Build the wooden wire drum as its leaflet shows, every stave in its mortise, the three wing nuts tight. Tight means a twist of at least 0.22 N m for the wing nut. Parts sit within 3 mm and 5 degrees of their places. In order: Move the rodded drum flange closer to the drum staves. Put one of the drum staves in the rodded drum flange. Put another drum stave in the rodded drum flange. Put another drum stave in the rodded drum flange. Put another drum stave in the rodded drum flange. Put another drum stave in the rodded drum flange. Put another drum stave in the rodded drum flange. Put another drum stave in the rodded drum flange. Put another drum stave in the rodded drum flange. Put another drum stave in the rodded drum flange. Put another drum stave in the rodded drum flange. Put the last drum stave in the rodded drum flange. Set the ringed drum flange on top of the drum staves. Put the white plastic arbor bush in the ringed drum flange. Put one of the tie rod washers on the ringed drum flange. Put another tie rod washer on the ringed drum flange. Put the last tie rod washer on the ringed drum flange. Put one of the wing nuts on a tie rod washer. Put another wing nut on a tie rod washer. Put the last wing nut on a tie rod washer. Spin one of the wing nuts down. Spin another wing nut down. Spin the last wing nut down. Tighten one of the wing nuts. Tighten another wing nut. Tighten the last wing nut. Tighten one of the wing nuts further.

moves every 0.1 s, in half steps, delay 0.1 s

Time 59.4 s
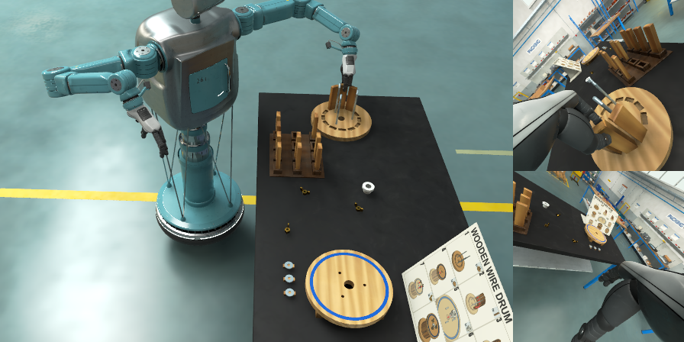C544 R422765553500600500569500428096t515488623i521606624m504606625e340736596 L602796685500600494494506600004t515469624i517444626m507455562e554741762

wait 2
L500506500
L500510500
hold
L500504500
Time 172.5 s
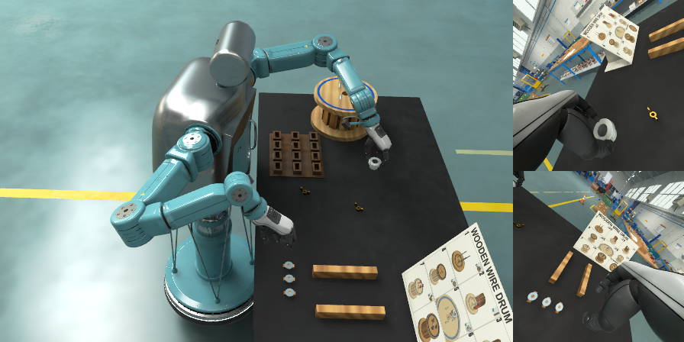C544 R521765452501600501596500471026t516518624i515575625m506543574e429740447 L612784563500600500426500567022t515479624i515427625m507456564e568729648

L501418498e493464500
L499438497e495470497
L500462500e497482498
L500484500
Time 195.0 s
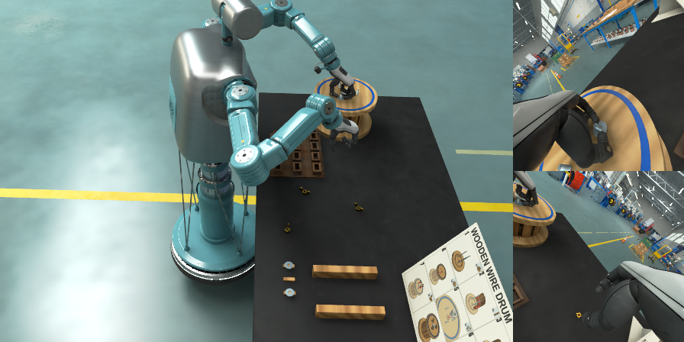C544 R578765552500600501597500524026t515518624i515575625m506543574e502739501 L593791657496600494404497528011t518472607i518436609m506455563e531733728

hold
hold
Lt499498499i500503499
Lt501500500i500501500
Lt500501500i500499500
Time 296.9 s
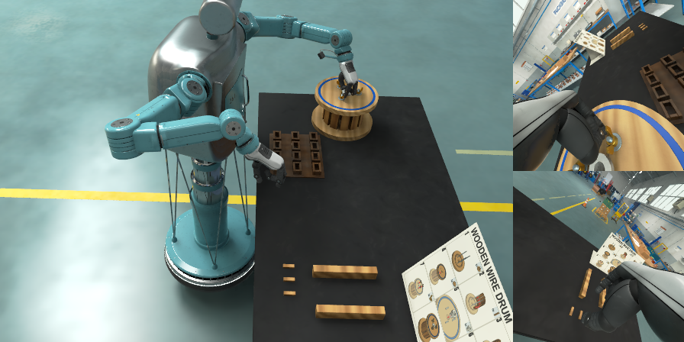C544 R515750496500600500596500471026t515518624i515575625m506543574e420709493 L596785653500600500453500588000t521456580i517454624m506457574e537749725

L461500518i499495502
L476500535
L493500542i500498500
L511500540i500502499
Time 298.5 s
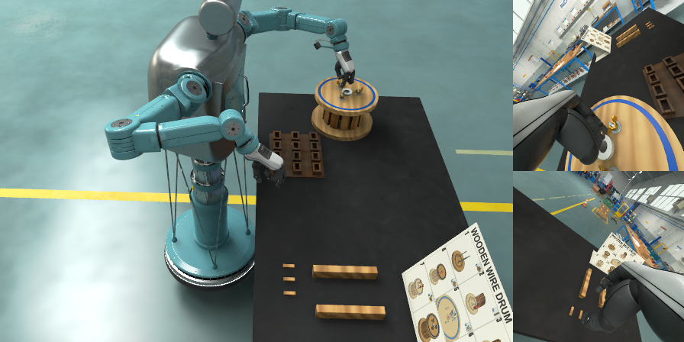C544 R515750496501600500596500471026t515518624i515575625m506543574e420709493 L596776663500600500442500581000t521456580i517453624m506457574e533743732

L546500510500470500500
L540500508500476500500
L523500505500484500500
hold
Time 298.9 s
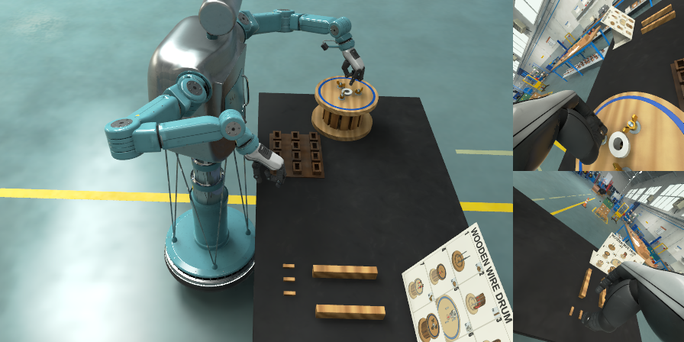C544 R515750496501600500596500471026t515518624i515575625m506543574e420709493 L604776665499600500427500568000t521456580i517453624m506457574e536744729

hold
hold
hold
Lt499500502i499497501
Lt499502518i498482504
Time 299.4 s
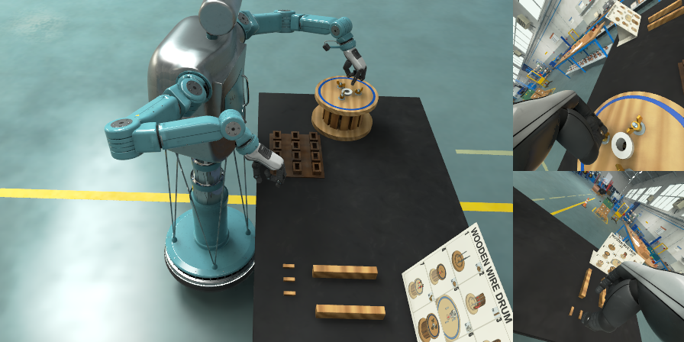C544 R515750496501600501596500471026t515518624i515575625m506543574e420709493 L605776665500600500426500567000t521456580i517452624m506457574e536744729

Lt496519539i497462504
Lt496542540i499452499
Lt495552523i500461495
Lt498536505
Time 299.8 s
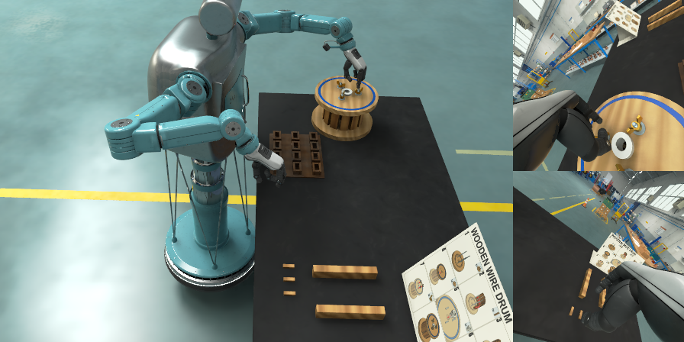C544 R515750496501600501596500471026t516518624i515575625m506543574e420709493 L605776665500600500426500567035t517484623i515411628m506457574e536744729

Lt499517498
Lt499507498
hold
hold
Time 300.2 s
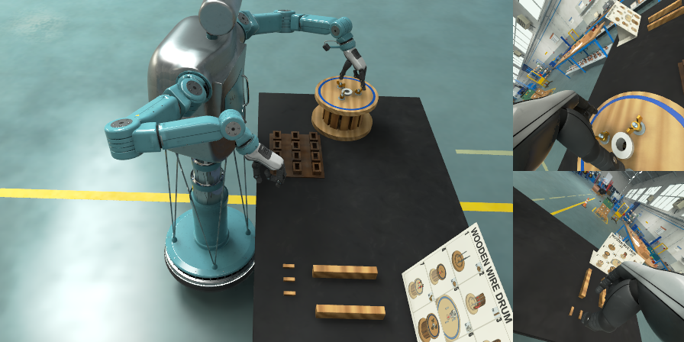C544 R515750496501600501596500471026t515518624i515575625m506543574e420709493 L605776665500600500426500567067t515511623i515399625m506457574e536744729

Lt500501500
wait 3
L518506504500484500500t500495501i500504500
L534512507500464500500t500490501i500509500
L526510504500434500500t500489501i500509500
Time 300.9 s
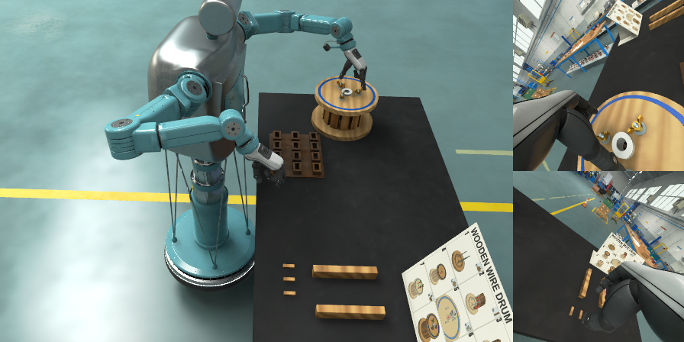C544 R515750496501600500596500471026t516518624i515575625m506543574e420709493 L607777666500600500421500561064t515509624i515403626m506457574e537745728

L509504501502408501500t500487500
L500498500501396498500t500488500i500507499
L500498500501392498500t500488500i500509499e536516449
L500500500501392498500t500488500i500510500
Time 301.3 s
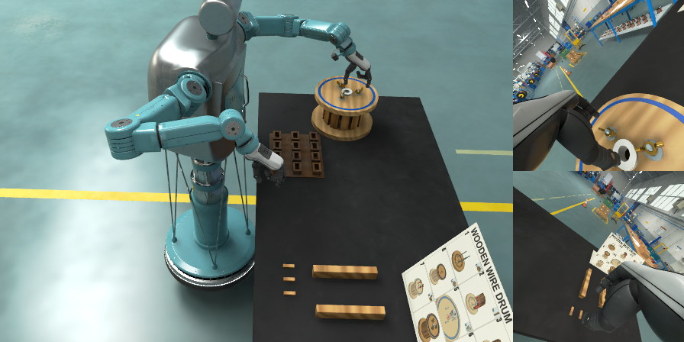C544 R515750496501600500596500471026t516518624i515575625m506543574e420709493 L609778666499600500401499511046t515495624i515412626m506457574e540747724

L501498498501394498500t500489500i500512500
L498500499503410499500t500490500i500512500
L498500499502428501500t500491500i500505500e535488444
L499500497502438501500t500493500i500505500e537440471
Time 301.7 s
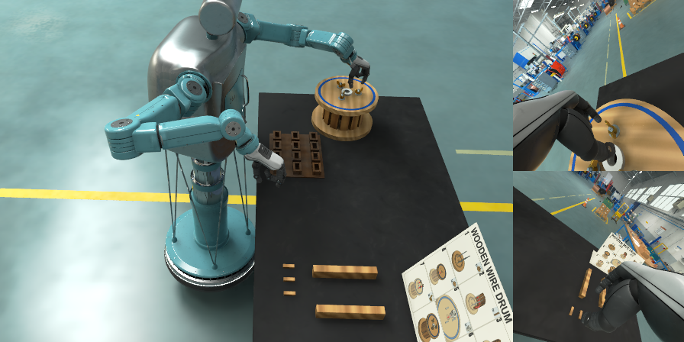C544 R515750496500600500596500471026t516518624i515575625m506543574e420709493 L609778666500600499422500437023t515480624i515428625m506457574e550750707

L498500499502436501500t500500499i500505499e540404478
L499500502502426501500t501499500i500503500e537392467
L501500503500420500500t500498500i500502500e532406452
L513514506500444500500t501493499i501505499m500500498e519442458
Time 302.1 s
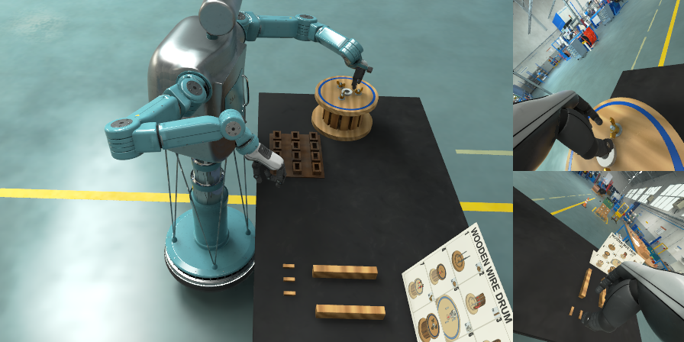C544 R515750496501600500596500471026t516518624i515575625m506543574e420709493 L609778666500600500461500408017t515477624i515431625m506457574e557730700

L525530509t500501500i500501500m500499500e511476471
L522534506500496500500t500501500m500500501e504494486
L508530503e500500496
L500518500
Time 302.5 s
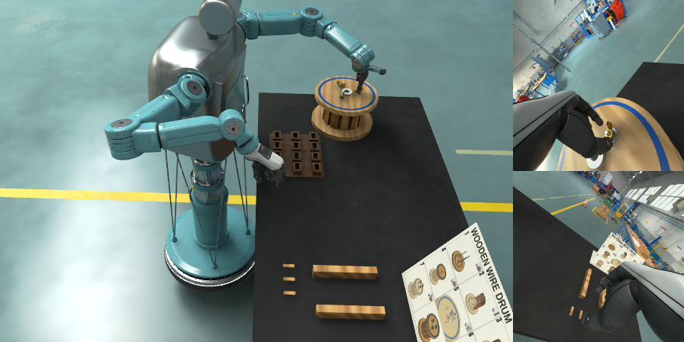C544 R515750496501600500596500471026t516518624i515575625m506543574e420709493 L613783667500600500478500402015t515475624i516432625m506457574e559727695

hold
hold
hold
L498500499500514500500t500497500i500502500
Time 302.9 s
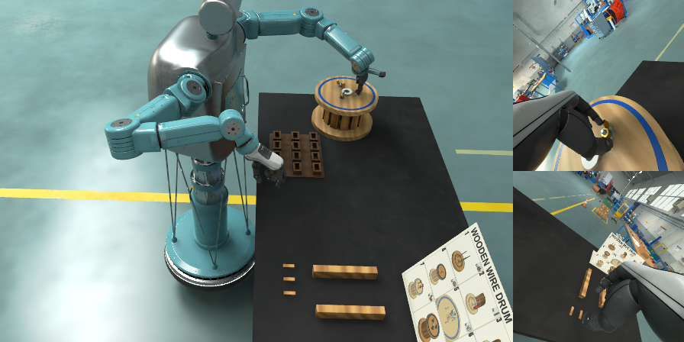C544 R515750496501600500596500471026t515518624i515575625m506543574e420709493 L613785667500600500478500402015t515475624i516432625m506457574e559727695

L498498499500530500500i500504499m500500499
L497498501500542500500t500499500i500502500m500499500
L500500500500550500500t500499500i500501500
L500500500500566500500t500496499i500505499m500500499
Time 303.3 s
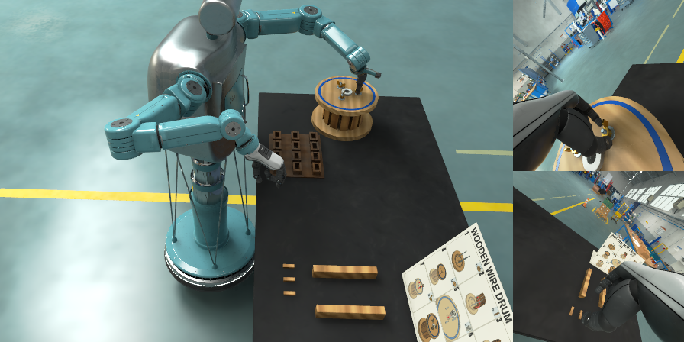C544 R515750496501600501596500471026t516518624i515575625m506543574e420709493 L612785667500600500457500410012t515473624i516434625m506457574e557727702

L500500500500580500500t500501500i500501500m500500501e471488566
L500500500500586500500t500497499i500504499m500500499
L500500500499588502500t499492498i501508498m500500497
L500500500499588502500t499491498
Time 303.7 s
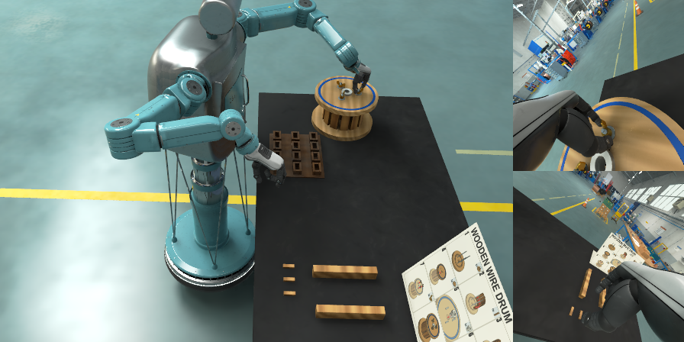C544 R515750496501600501596500471026t515518624i515575625m506543574e420709493 L612785667500600501415500447011t517472624i515435625m506456573e550725716

L500500500498586499500t499491498i502509497m500500497
L500498500498574499500m500500497e464494546
L499498497498562499500m500500497
L500500496500556500500m500500497
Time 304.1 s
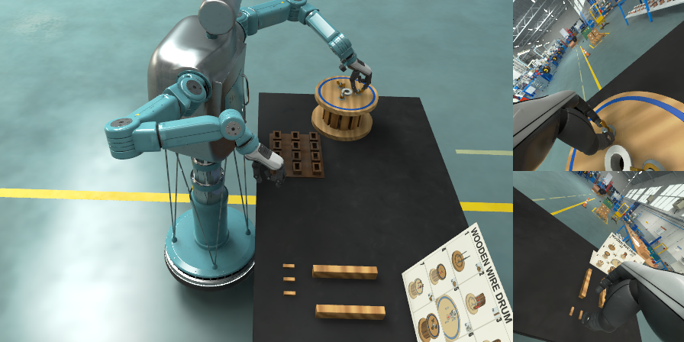C544 R515750496501600500596500471026t516518624i515575625m506543574e420709493 L612785668500600500400500501007t523469623i515436624m506456569e543724726

L500498493500554500500
L500498493497542501500m500500497
L500498496497528501500m500500497
L499498494500522500500m500500497
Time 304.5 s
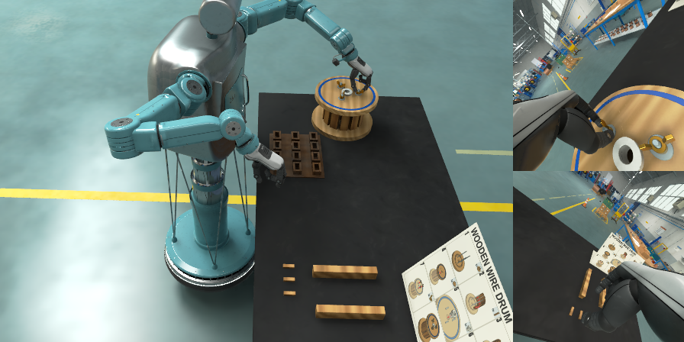C544 R515750496501600500596500471026t516518624i515575625m506543574e420709493 L613785667500600500405500532005t525467623i515436624m506456566e540725728

L498500499500498500500m500499498
L498500499
hold
hold
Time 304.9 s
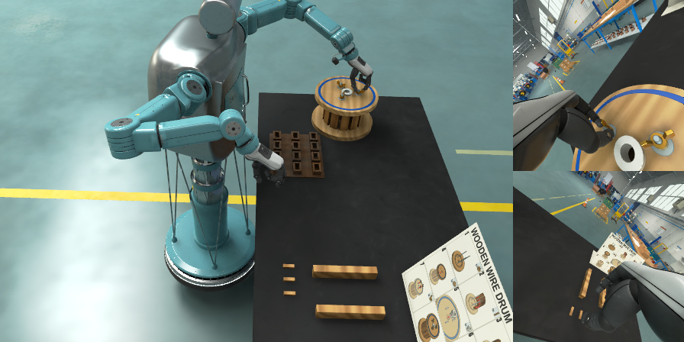C544 R515750496501600501596500471026t516518624i515575625m506543574e420709493 L613785668500600500405500532004t525466623i515437624m506455563e540725728

hold
L499500497500468500500t493497500
L498496499500440500500t493500500i501505499m500500502
L496478502500444500500t492504501i500499501m500501505
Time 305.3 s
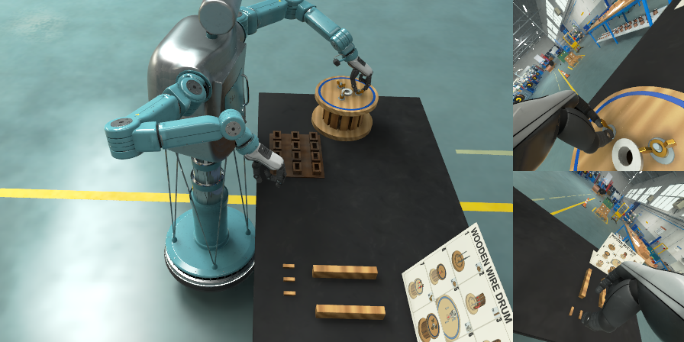C544 R515750496501600500596500471026t516518624i515575625m506543574e420709493 L613785667500600500401500511004t522466623i516438624m506455563e542725726

L488460509500464500500t494508501i500494501m500501509
L459466529500476500500t494508501i499493501m500501505
L429488546502480501500
L423506549502486501500t499502500i500499500m500500502
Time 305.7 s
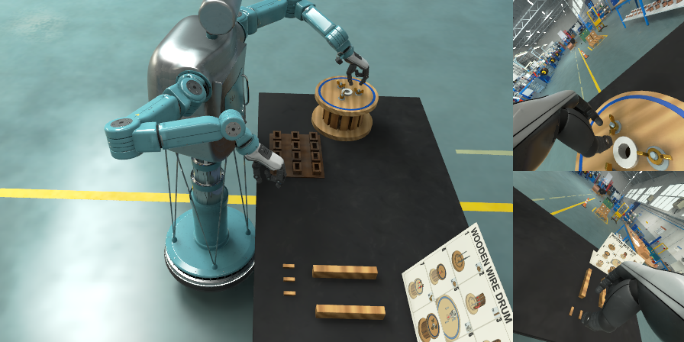C544 R515750496501600501596500471026t515518624i515575625m506543574e420709493 L605779672500600500401500489015t515474624i515432625m507457570e538724730

L434518539
L462528524m500500502
L485530509m500500502
L499520502e499500502
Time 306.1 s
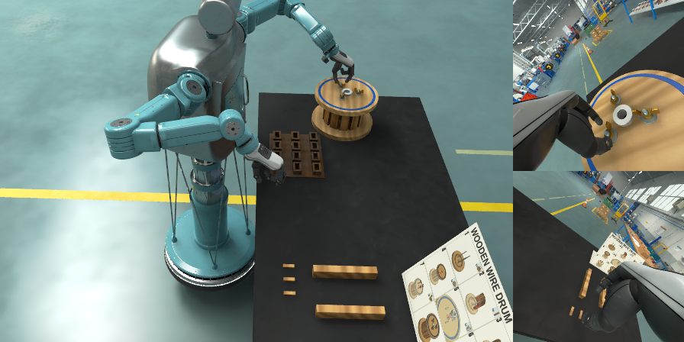C544 R515750496501600501596500471026t515518624i515575625m506543574e420709493 L596784678500600500401500487015t515474624i515432625m507457573e531725736

Le504494498
hold
hold
hold
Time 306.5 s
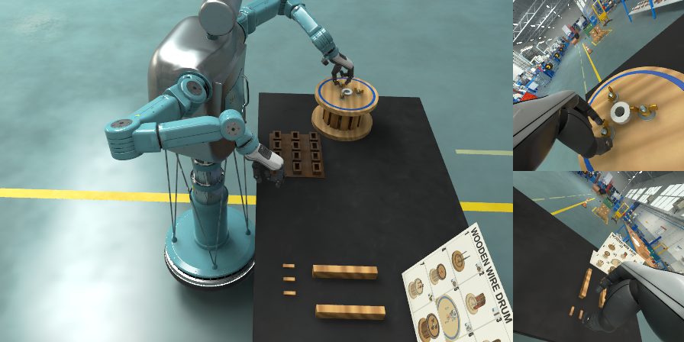C544 R515750496501600501596500471026t516518624i515575625m506543574e420710493 L596785678500600500401500487015t515474624i515432625m507457574e532725736

hold
L500500500500514500500t500499500i499501500
L502502501500530500500i500501500
L501502503500546500500t501495499i501505499m500499499
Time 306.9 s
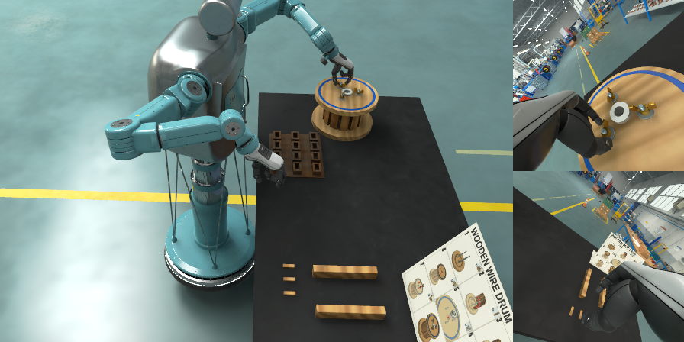C544 R515750496501600501596500471026t516518624i515575625m506543574e420710493 L596785678499600500400500497014t515474624i515432625m507457574e530725737

L501500503500556500500t500501500i500501500m500499501
L500500500500570500500t500498500i500502500m499500500
L500500500500578500500t500495499i500505499m500500498
L499500502498582499500t500491498i501509498m500500497
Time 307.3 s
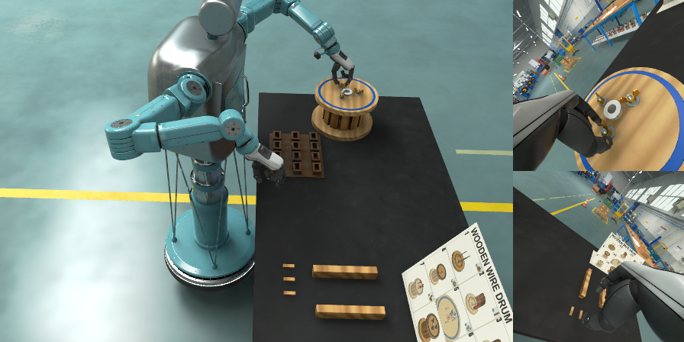C544 R515750496501600501596500471026t515518624i515575625m506543574e420710493 L596785678499600501410499543011t516471624i515435625m506457573e525725741

L501500503497582501500m500500497
L502500501500582500500t500493499i501507499m500500497
L501500498500584500500t499495499m500500497
L501500498500584500500m500500497e537498474
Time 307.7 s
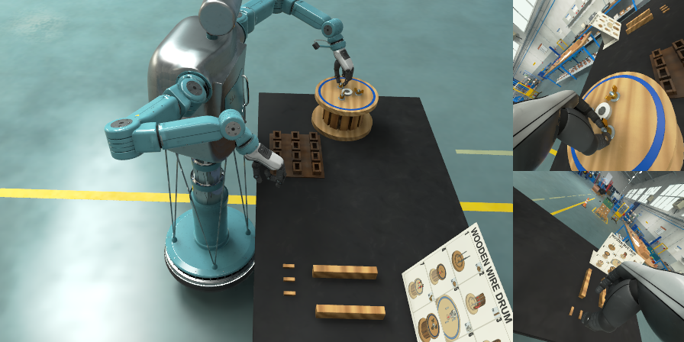C544 R515750496501600501596500471026t516518624i515575625m506543574e420710493 L596785678500600501442499582003t517466623i516439624m506456569e526725740

L501500498498574499500t498497500i500504499m500500497
L500500500498562499500t499499500i500502499m500500497
L498500499500556500500t499500500i500499500m500499498
L500500500502554501500t499501500m500500501
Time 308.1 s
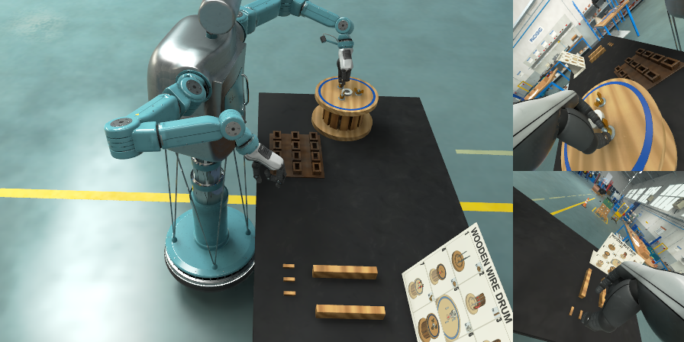C544 R515750496501600500596500471026t516518624i515575625m506543574e420709493 L596785678500600500494500600003t517466623i516439624m507456565e535726733

L500500500502554501500t499502500i500499500m500500503
L500500500500554500500m500500504
L498500499500554500500m500500503e536498461
L498502499501552498500t498501501i500500501m500500503
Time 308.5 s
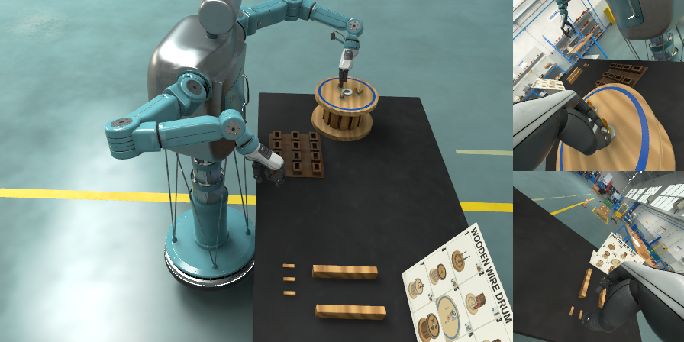C544 R515750496501600500596500471026t516518624i515575625m506543574e420709493 L596785678500600499532501595006t517468623i515438625m507456569e543727725

L500500500501552498500
L500500500502548501500t499502500i500499500m500500502
L500500500502530501500t499502500
hold
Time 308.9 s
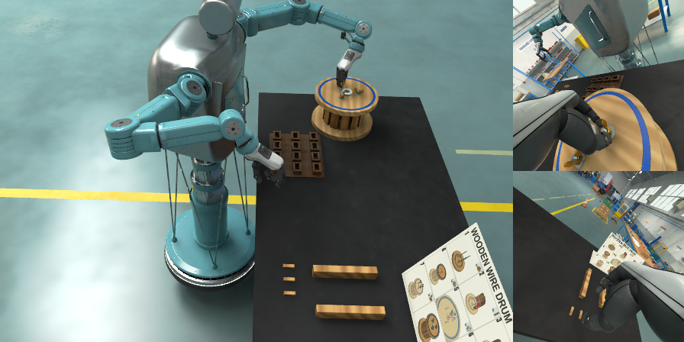C544 R515750496501600500596500471026t516518624i515575625m506543574e420709493 L596785678500600500559500581008t516469624i515436625m507456571e548727719

Lm500500501
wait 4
L499500502
hold
hold
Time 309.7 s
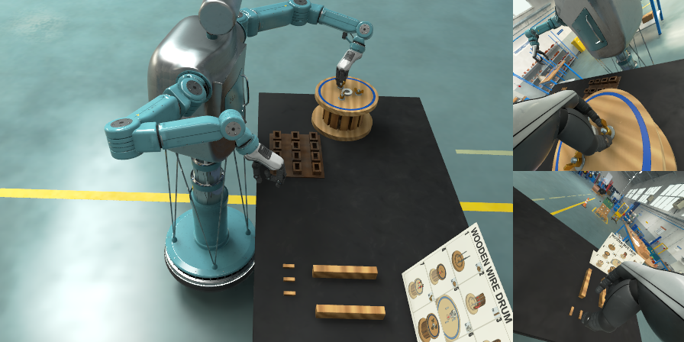C544 R515750496501600501596500471026t515518624i515575625m506543574e420709493 L596785678500600500560500580009t516471624i515436625m507456572e548727718

L500500500500516500500
L498502499500530500500
L498502499500542500500
L498500499500550500500
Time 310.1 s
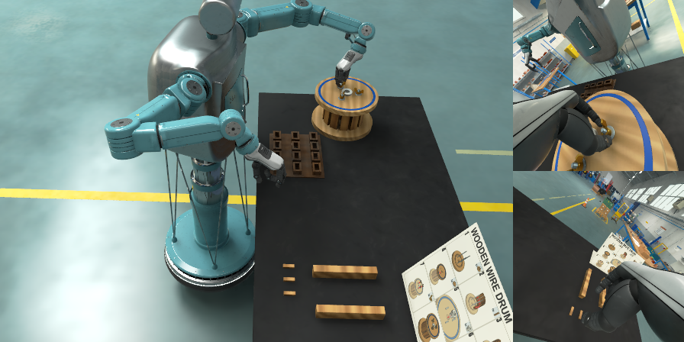C544 R515750496501600500596500471026t515518624i515575625m506543574e420709493 L596785678500600500571500571010t516471624i515436625m507456572e550727716

L498500499500564500500e528494447
L500500500502578501500
L500500500502584501500
L500500500500586500500
